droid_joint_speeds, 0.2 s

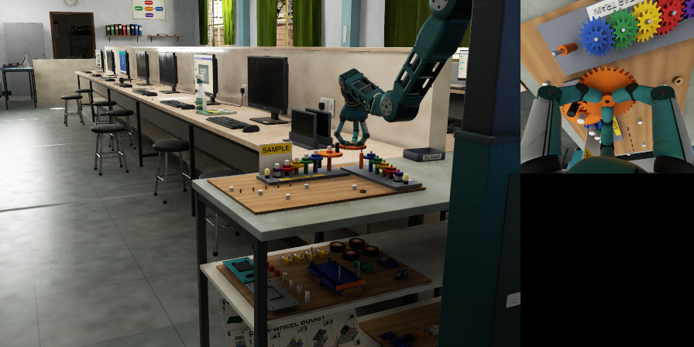R joints 0 29 81 -27 -81 -138, 585 -48 893, -1 1 -100, -71 70 1, 16, tips 0 -17 135, 14 8 135, -14 8 136. Torso joints 714. Base. Camera -960 968 1241, 89 -38 -24, -40 -92 0

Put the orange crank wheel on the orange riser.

[0.40, 0.41, -0.64, 0.37, 0.51, -0.63, 0.99, 0.000, 0.000, 0.000, 0.000, 0.000, 0.000, 0.000, 0.000, 0.000, 0.000, 0.000, 0.000, 0.00]
